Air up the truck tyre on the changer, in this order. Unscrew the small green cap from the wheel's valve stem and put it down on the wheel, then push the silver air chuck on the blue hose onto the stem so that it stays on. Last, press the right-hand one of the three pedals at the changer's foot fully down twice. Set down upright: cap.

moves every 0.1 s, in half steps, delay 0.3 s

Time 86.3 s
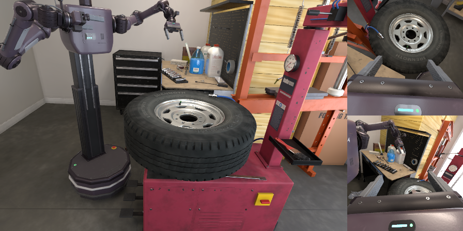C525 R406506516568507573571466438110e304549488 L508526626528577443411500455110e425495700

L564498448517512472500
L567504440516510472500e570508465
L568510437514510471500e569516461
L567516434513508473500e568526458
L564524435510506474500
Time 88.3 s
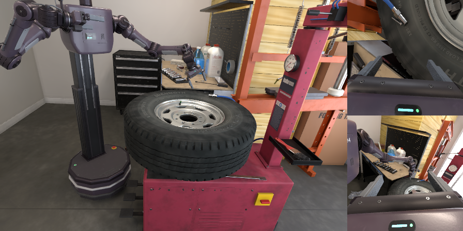C525 R406506516568507573571466438110e303549489 L555604607544589512419545462110e464549652

L473522433507458509500e506492399
L463512436508460512500e503486406
L453506440507464514500e500484414
L445502444507468514500e496480423
L442498447509472514500e496476429
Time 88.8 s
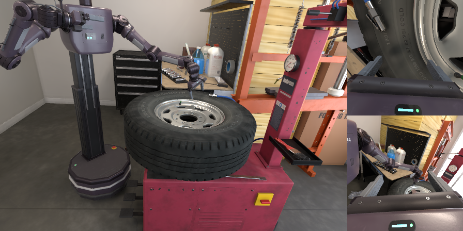C525 R406506515568507573571466438110e303549489 L549616589522591534435540436110e465552619

L438496450509476514500e494474433
L440492457509480514500e493474441
L442490462507482514500
L448488469506486511500
L456488476505490509500
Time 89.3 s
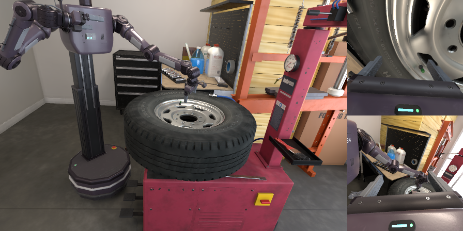C525 R406506515568507573571466438110e303549489 L533616574498589545447537424110e463547602

L465490484506492507500
L474492490504494506500
L483494495501496503500e498490484
Le498498493
hold
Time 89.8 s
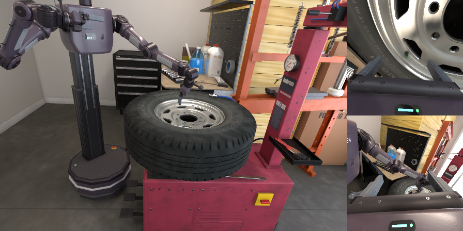C525 R406506515568507573571466438110e303549489 L523614567486586549452538421110e462543594

hold
hold
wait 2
L494502509499502502460
L492510514499506504460
L490520520499508504460
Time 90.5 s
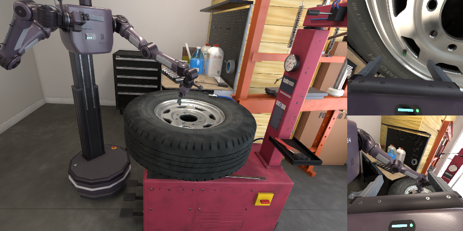C525 R406506515568507573571466438110e303549489 L523614566486586549453537420110e462543594

L488528525496512505500
L488528525496512505500e501512513
L489526522498510506460e505496504
L492520516499508504460e506492500
L492516514499506502460e504492500
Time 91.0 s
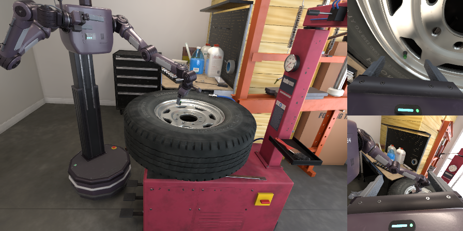C525 R406506515568507573571466438110e303549489 L521621571486586549444534424082e460549598

L494510510497504501467e505490498
L494506509e506488496
Le505490493
hold
hold
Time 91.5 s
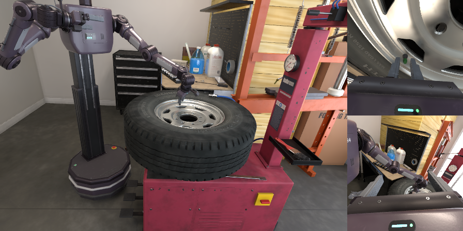C525 R406506515568507573571466438110e303549489 L520625573487587548440532427020e461548599

hold
hold
L491494505
hold
hold
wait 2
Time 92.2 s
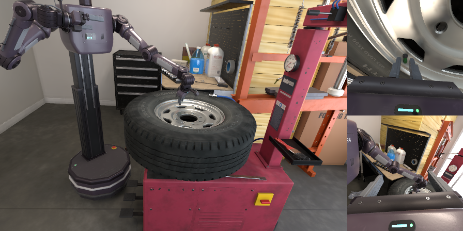C525 R406506515568507573571466438110e303549489 L520625574487587548440532427020e461549600

L496496505500500500480
hold
hold
hold
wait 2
L497498503501492496500
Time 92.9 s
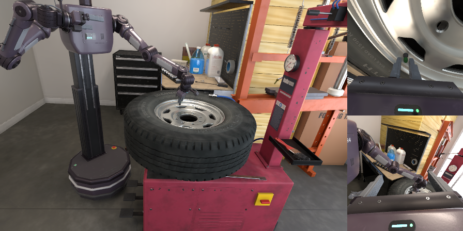C525 R406506515568507573571466438110e303549489 L520625574487587548440532427010e461549600

L497498503504470484500
L495498502507446471500
L495498502513426458500
L496498505515414452500
L496498505514410449500
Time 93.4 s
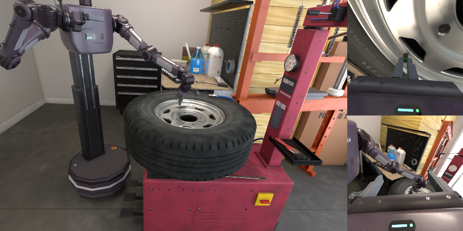C525 R406506515568507573571466438110e303549489 L520625574486587548450536421009e461550600

L498496506514408448500
L498496506516408448500
L497496507515408450500
L497494507515408450500
L496494509516408448500
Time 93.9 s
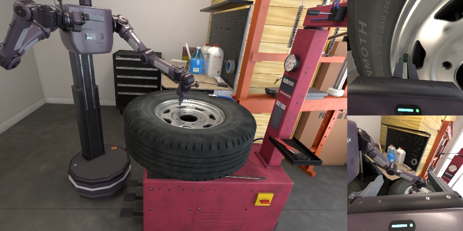C525 R406506515568507573571467438110e303549489 L520625573487587547538548421009e457555602

L496494509517408451500e506472464
L496494511517406451500e508462454
L494492510517406451500e506460457
L493492512517406451500e505458461
L491492512517408451500
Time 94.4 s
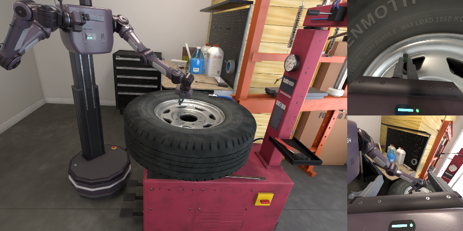C525 R406506515568507573571467438110e303549489 L520625573487587547598519492009e456553598

L489492511517408451500
L489492511517408451500
L487492510515406450500e504486491
L487492510515406452500e501508509
R496498505 L487494510515406452500e499514513
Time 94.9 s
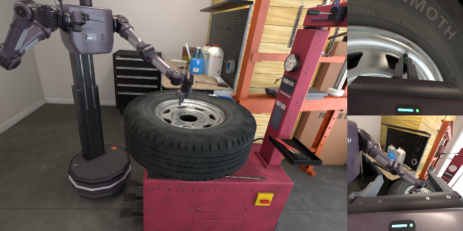C525 R406506515568507573571467438110e303549489 L521625573488587548557467575009e458544589

L486494509515408452500e500504504
L486494507515408452500e501496498
L487496506515406452500e501494496
L487496506515408452500e503496499
L489496506515408452500e501494496
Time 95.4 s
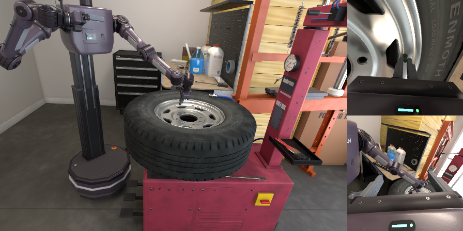C525 R406506515568507573571466438110e303549489 L521625573488587547470451582009e457547591

L490496504515408452500e502492494
L490496504515406450500e502492494
L491496505515408450500e501494496
L491496505515408452500e502492494
L491496505513416456500e501492496
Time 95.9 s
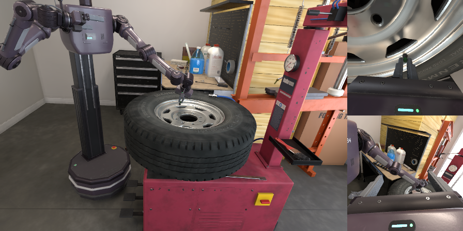C525 R406506515568507573571466438110e303549489 L520625574487587548402482507009e457546591

L493496506510432463500e501496498
L493496506508454475500e502500501
L493496506504478489500
R497498503
hold
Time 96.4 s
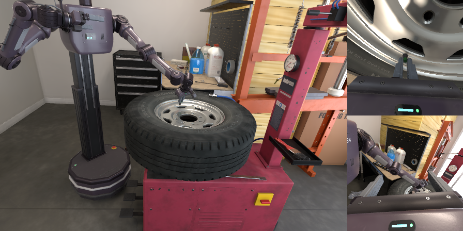C525 R406506515568507573571466438110e303549489 L520625573487587548425523438009e457547591

hold
L493496506499500502510
hold
hold
hold
hold
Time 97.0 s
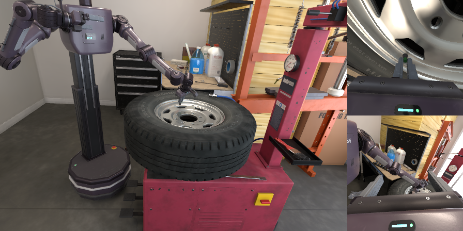C525 R406506515568507573571466438110e303549489 L520625573487587548430526433009e457547591

hold
L497496503498510506500
L497498503495530517500
L498498506493554529500
L496496505488574541500
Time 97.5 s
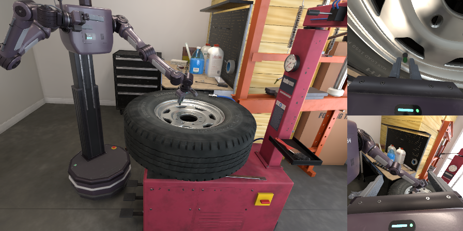C525 R406506515568507573571466438110e303549489 L520625574487587548430526434019e457547591

L496496505485586548500
L498498506485590550500
L498498506485592550500
L496498505486590551500
L497498503486590551500
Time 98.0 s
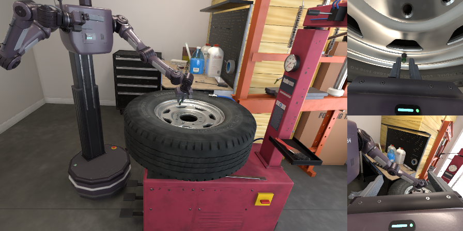C525 R406506515568507573571466438110e303549489 L520625574487587548401490490019e457553598

L497498501486590551500
L497498503485590550500
L499496504485590550500
L499498504486590551500e516476491
L497498501486590551500
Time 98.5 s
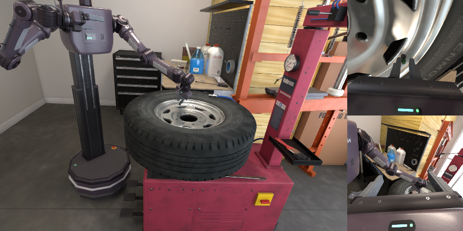C525 R406506515568507573571466438110e303549489 L520625574487586549436455562019e457555601

L495498502486590551500
L497498503486590551500
L497496503486590551500e524452482
L497496503484590552500e527440474
L496496505484590552500
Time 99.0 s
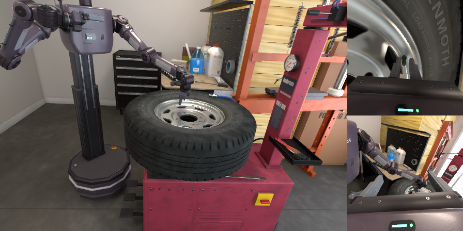C525 R406506515568507573571466438110e303549489 L520625574487586548538459583019e461550600

L496496505486590551500
L494496504487590549500e499498497
L495496502485590550500e491522507
L496498505485592550500e493518506
L496498505486592551500e498502499
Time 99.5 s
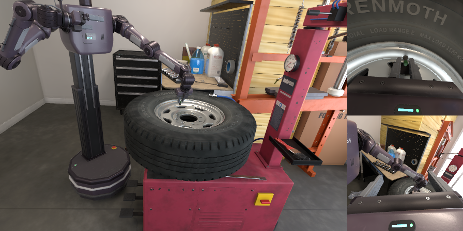C525 R406506515568507573571466438110e303549489 L520625574486586548598503521019e465541597

L496496505486592551500e500496496
L494498504486590551500e499498497
L496498505485590550500e500496494
L497498503485592550500e501496496
L497496503486592551500e500498496
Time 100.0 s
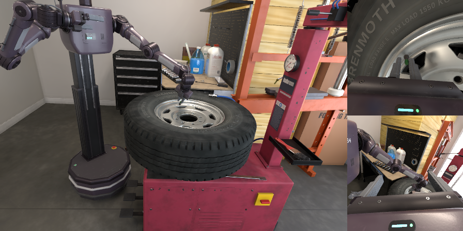C525 R406506515568507573571466438110e303549489 L520625574487587548566544439019e464543598

L494496504486592551500e499500497
L494496504486584546500e501496498
L496496505490568537500e499498497
L496498505492544525500
L495498502496520511500
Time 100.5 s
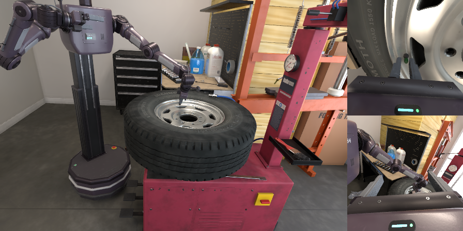C525 R406506515568507573571466438110e303549489 L520625574487586548483546413019e464543598

L497496503
L497496503500500500500
hold
hold
L494496504500500500481
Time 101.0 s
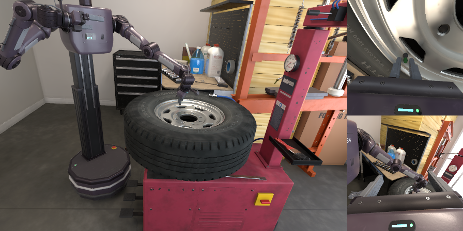C525 R406506515568507573571466438110e303549489 L520625574487587548446534423019e464543598

hold
hold
hold
hold
hold
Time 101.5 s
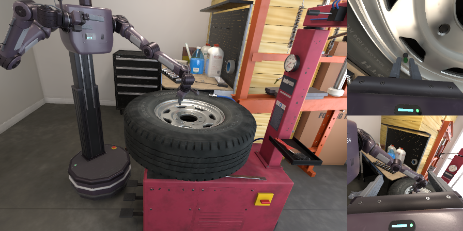C525 R406506515568507573571466438110e303549489 L520625574487586548445534424019e464543598

L497498503500490494500e497508503
L497498503505470483500
L496496505507446471500
L497496503511426457500
L497496503513414451500
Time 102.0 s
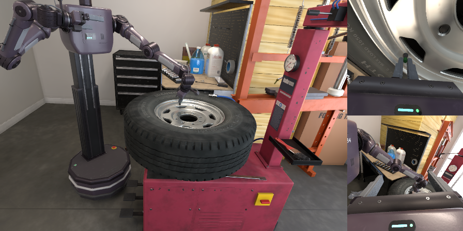C525 R406506515568507573571466438110e303549489 L520625574487587548452537421009e463545598

L496496505515408450500
L498496506516408448500
L498494506516408448500
L497494507516408448500
L497494507516408448500
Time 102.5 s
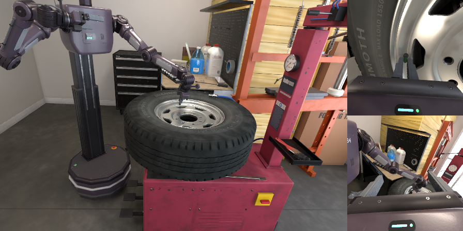C525 R406506515568507573571466438110e303549489 L520625573486587547526549417009e460551601

L497492507518408449500
L496492509518408449500
L494492509518408449500
L494490510518406449500e504474467
L492490510517406451500
